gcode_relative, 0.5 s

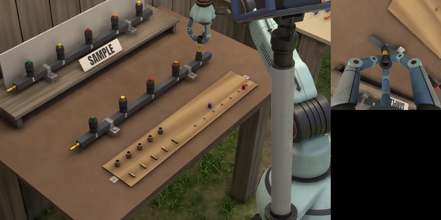R 563 -279 949, 0 0 -100, -11 99 0, 23, tips 0 -19 145, 17 10 146, -17 9 146. Base. Camera -495 1148 2109, 49 -57 -65, -75 -66 2

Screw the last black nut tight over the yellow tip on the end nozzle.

G91 G1 X3.1 Y0.0 Z-3.6 A0.0 B-0.2 C0.4 S7.8
